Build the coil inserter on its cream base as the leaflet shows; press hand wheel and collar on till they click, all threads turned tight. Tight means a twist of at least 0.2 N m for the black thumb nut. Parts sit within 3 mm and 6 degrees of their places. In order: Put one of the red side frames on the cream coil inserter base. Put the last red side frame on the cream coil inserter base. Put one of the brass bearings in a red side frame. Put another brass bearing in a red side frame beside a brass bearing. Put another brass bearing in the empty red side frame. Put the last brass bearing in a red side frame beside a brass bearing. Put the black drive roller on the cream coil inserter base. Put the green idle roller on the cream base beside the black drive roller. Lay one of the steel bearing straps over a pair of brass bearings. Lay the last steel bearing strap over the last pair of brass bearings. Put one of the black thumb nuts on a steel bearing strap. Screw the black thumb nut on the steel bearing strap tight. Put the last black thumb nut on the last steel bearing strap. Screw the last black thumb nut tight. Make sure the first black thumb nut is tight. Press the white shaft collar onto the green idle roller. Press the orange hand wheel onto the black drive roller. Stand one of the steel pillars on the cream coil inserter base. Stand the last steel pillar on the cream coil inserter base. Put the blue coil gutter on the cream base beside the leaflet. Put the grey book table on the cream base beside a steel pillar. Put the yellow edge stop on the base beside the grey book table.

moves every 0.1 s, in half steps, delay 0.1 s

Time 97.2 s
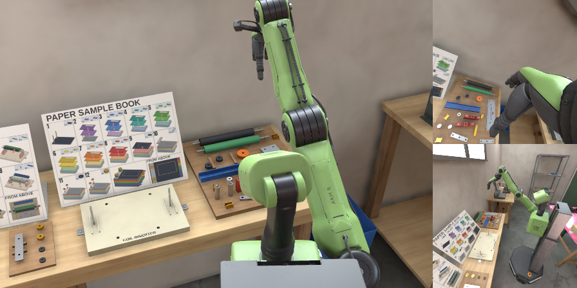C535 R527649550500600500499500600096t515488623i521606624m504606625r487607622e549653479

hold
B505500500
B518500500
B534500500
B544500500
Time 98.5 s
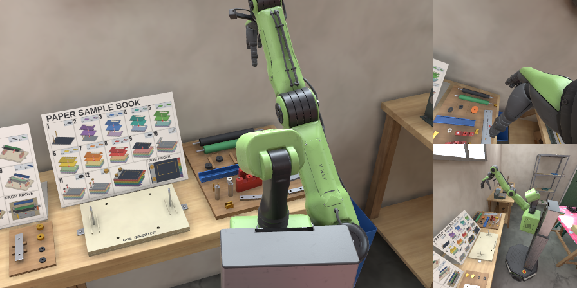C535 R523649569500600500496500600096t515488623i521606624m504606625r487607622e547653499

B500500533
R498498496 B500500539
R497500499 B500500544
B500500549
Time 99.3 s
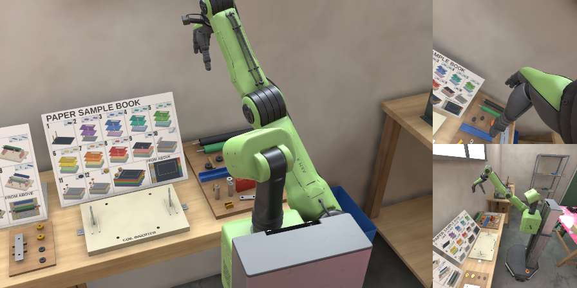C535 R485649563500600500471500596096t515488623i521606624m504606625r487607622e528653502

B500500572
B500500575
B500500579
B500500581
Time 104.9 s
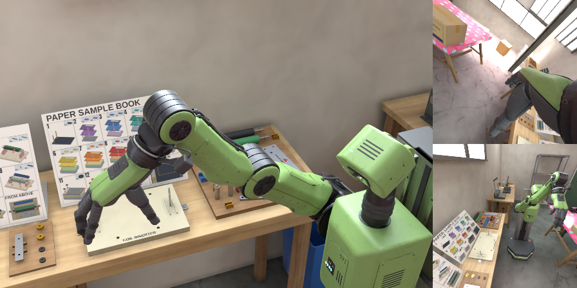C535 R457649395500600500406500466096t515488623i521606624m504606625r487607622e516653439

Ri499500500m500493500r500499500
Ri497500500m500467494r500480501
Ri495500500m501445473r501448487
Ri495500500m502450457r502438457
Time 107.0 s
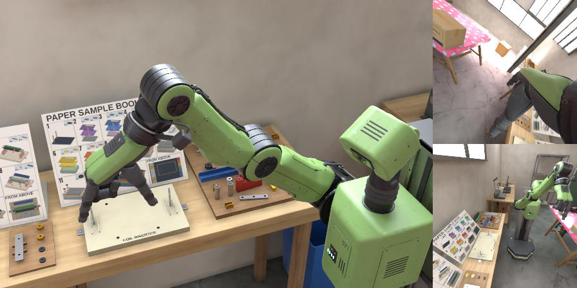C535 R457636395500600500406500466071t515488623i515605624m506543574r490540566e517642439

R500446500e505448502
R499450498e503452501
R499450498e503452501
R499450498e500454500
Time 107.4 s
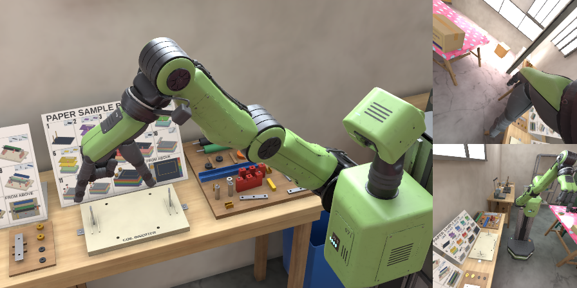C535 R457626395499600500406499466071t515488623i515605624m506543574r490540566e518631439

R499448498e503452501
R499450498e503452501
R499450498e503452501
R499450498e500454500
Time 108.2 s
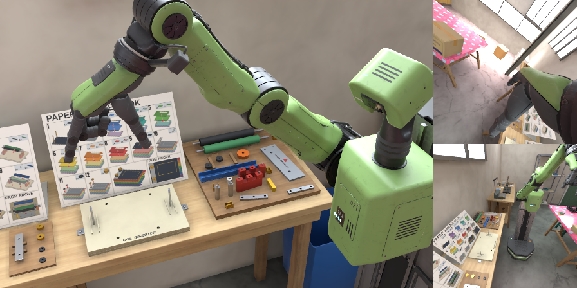C535 R457607395499600500406499466071t515488623i515605624m506543574r490540566e518611439

R499448498e503452501
R499448498e503452501
R499448498e503452501
R499452498e500454500
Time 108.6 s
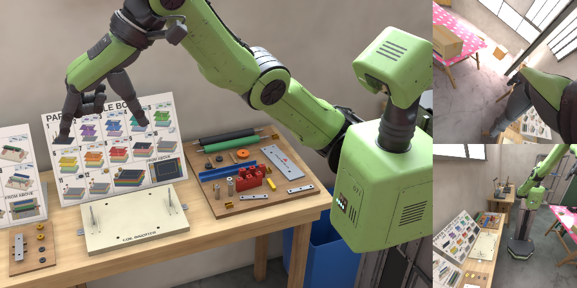C535 R457596395499600500406499466071t515488623i515605624m506543574r490540566e518600439

R499452498e500454500
R499452498e500454500
R499450498e500454500
R499448498e503452501
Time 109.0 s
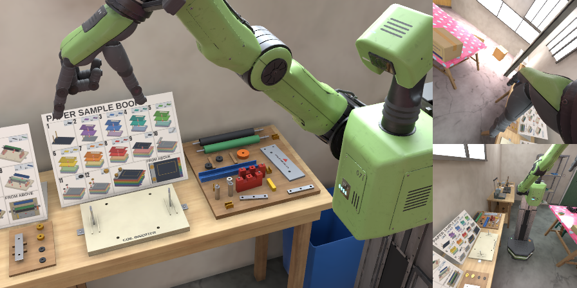C535 R457586395499600500406499466071t515488623i515605624m506543574r490540566e518591439

R497450499e501452502
R497450499e501452502
R497450499e501452502
R499450498e503452501
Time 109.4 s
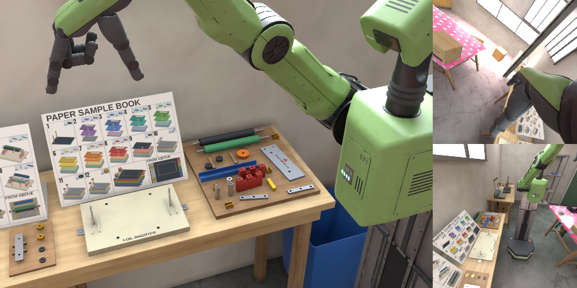C535 R457576395499600500406499466071t515488623i515605624m506543574r490540566e518581439

R500450500e500454500
R500450500e500454500
R499450498e500452500
R499450498e500452500
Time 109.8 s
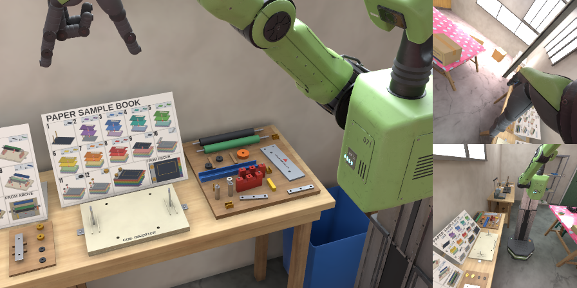C535 R457567395499600500406499466071t515488623i515605624m506543574r490540566e518571439

R499452498e500454500
R499456498e497458499
R499462498e491464495
R499470498e492472497
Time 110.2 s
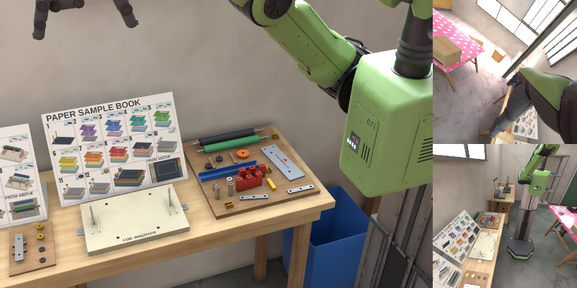C535 R457556395499600500406499466071t515488623i515605624m506543574r490540566e517561439

R498478501e496478500
R500484500e500484500
R501490502e500492500
Re500496500
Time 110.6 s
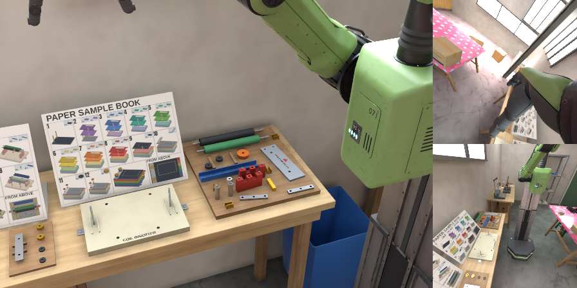C535 R457552395500600500406500466071t515488623i515605624m506543574r490540566e516556439

hold
R500498500
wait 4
R478524504497504495500t500506502i500488502
R450552511492510488500t500512502i500483502
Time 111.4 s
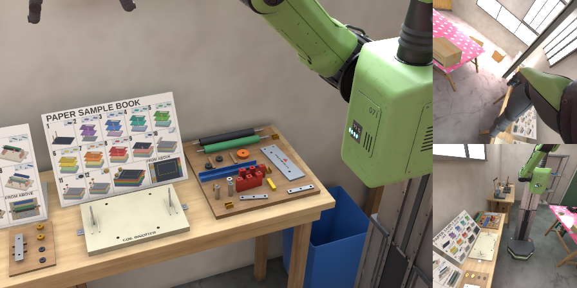C535 R457552395500600500406500466071t515488623i515605624m506543574r490540566e517556439

R424584521490518483500t500511501i500485501
R411604527488522479500t500511500i500489500
R412616533490524478500t500509500i500489500
R420620536490524480500t500510500i500489500
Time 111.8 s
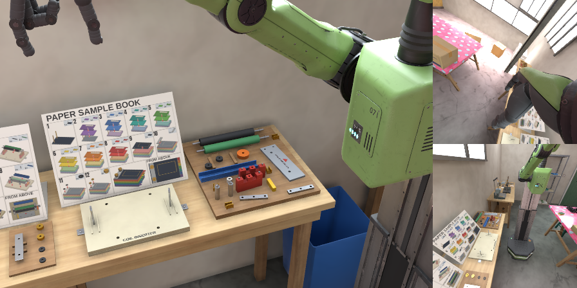C535 R444567398510599493403508476049t515501625i515587626m506543574r490540566e506567440

R432618539491524482500t500510500i500489500
R438620543494524483500t500509500i500489500
R442624546494526483500t500509500i500494500
R448626549497526484500t500509500i500495500
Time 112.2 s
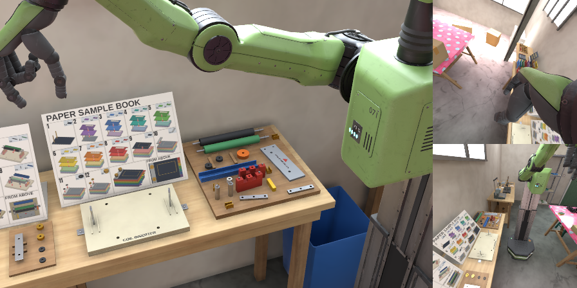C535 R430592406522596484402521492030t515513625i515573626m506543574r490540566e494586444

R456628552497526484500t500510500
R462628556499526485500t500509498i501488497m500501499r500500499
R471628560499526485500t500503500i500499500m500501500
R479628563502526486500t500501500
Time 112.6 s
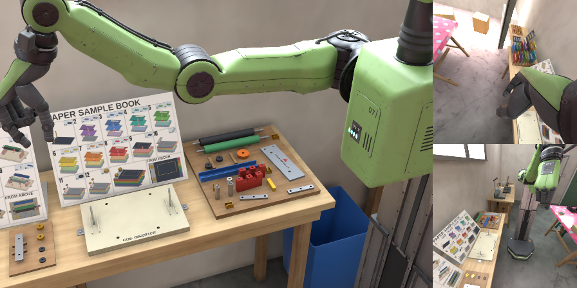C535 R421618416529593477406532510015t515525625i515566625m506543574r490540566e487605449

R487628566503526488500i499505501m500500501
R493628568503526488500
R499626572506526488500r500500501
R506624573506526488500
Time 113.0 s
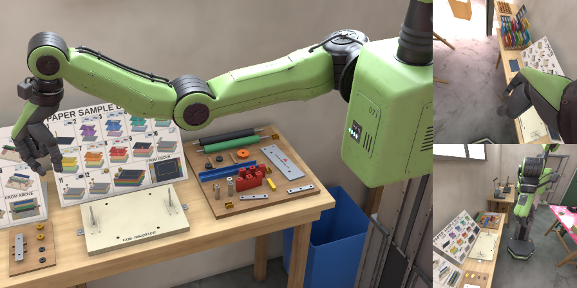C535 R418645429533590472413540528015t515525625i515567625m506544574r490540566e486625457

R514622575508524489500
R522620578508524489500
R527618580511524490500
R534614581511524490500
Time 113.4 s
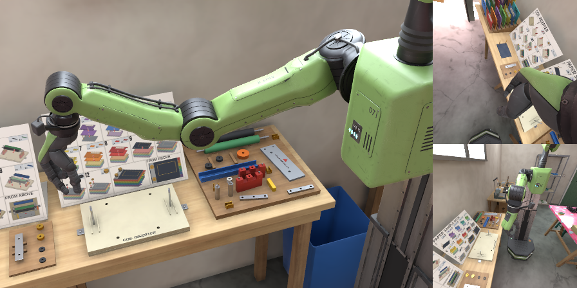C535 R420670444535589471423545545015t515525625i515567625m506544574r490540566e489643466

R541610585514522491500
R548606586514522493500
R553600588514522493500
R558596590516520492500
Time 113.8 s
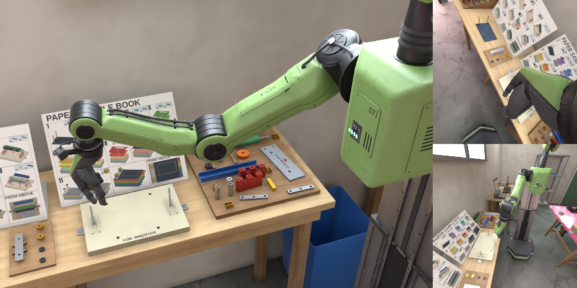C535 R428694461535589472435545561015t515525625i515567625m506544574r490540566e497660476

R564590591517520494500
R570586591517518494500
R577580592519518493500
R580574593520516495500
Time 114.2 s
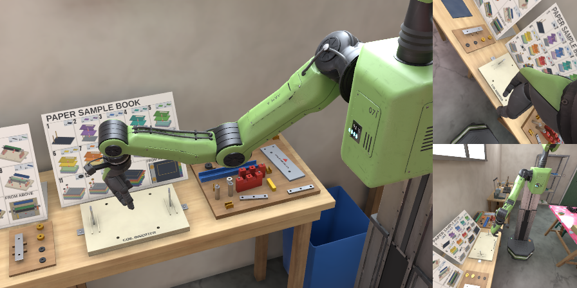C535 R441713480536591478446539575015t515525625i515567625m506544574r490540566e509673488

R585566594522514494500
R590560594522514496500
R595552592522512496500
R599546590522510496500
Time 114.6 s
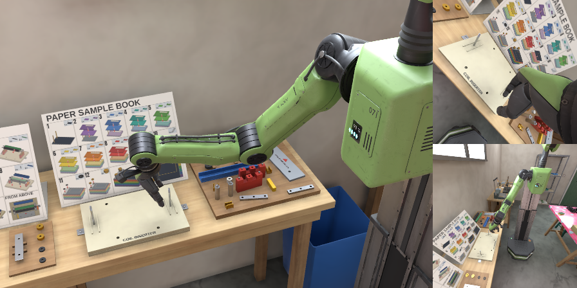C535 R459727499537592487456529585015t515525625i515567625m506544574r490540566e524681502

R603538590524508495500
R606530591524506495500
R609520589525504497500
R612512586525502497500
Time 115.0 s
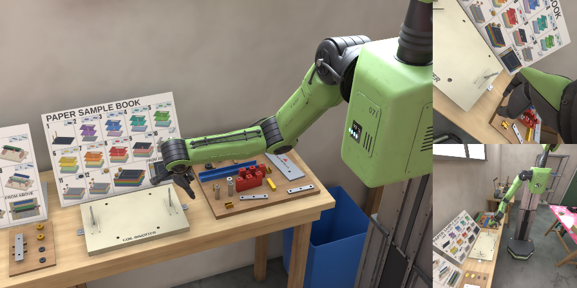C535 R480736518539592501462515591015t515525625i515567625m506544574r490540566e542683517

R615504582524500495500
R617496577524498495500
R610488567522496494500
R601484558519494493500
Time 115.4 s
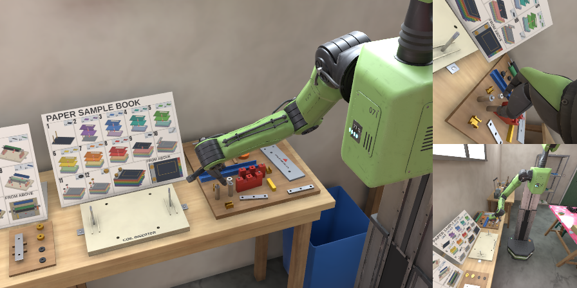C535 R504737536541589517463500593015t515525625i515567625m506544574r490540566e560677533

R585482543514494493500
R566484531511494495500
R536490516
R512496506
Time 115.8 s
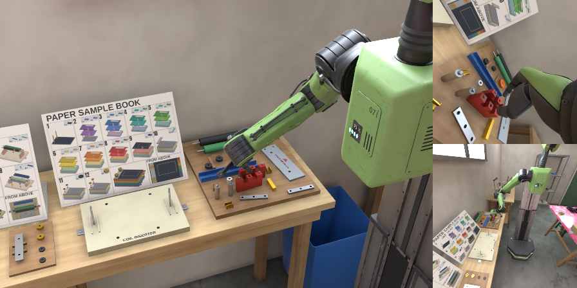C535 R522733546543585529458491590015t515525625i515567625m506544574r490540566e571667544

hold
hold
R500522496495502498500
R498546492489502496500
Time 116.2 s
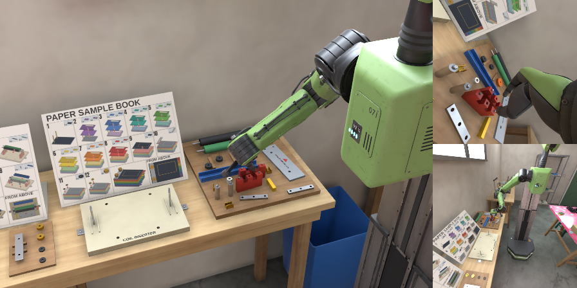C535 R523733547544585530458490590015t515525625i515567625m506544574r490540566e572666544

R498556492488504497500
R497552495490504498500
R499542498493502499500
R500530500496500500500
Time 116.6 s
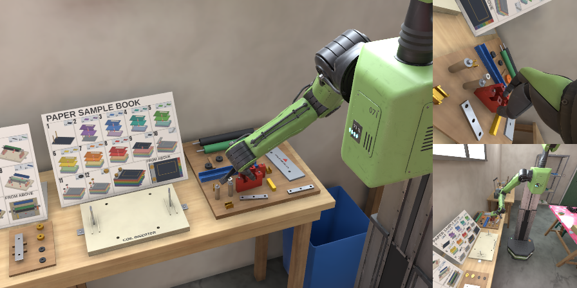C535 R523742545546586524460496591015t515525625i515567625m506544574r490540566e573671539

R500514500497500499500
R499504498498500501500
hold
hold
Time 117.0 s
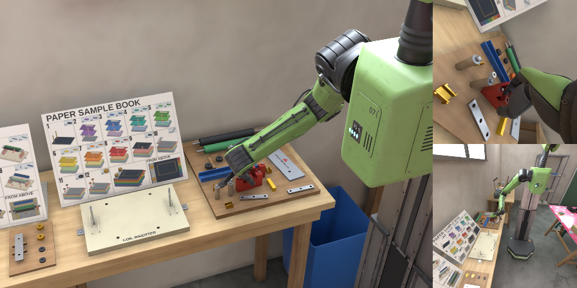C535 R523747545547586520460500592015t515525625i515567625m506544574r490540566e573673538

Rt500505500i500496500
Rt500506500i500495500
Ri501495500
Rt500505500i501494500
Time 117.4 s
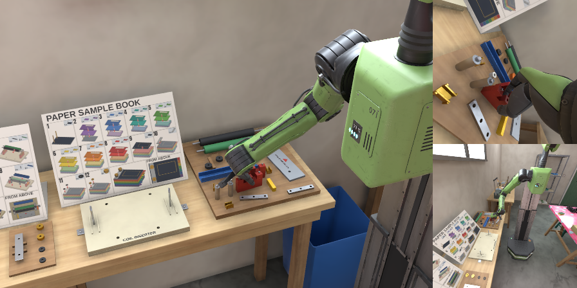C535 R523747545546586520460500592010t515529625i515565626m506544574r490540566e573672538

Rt500505500i500499500
Rt500505500
Rt500505498i501492498r500500499
Rt501515494i503479493m500500497r500500497
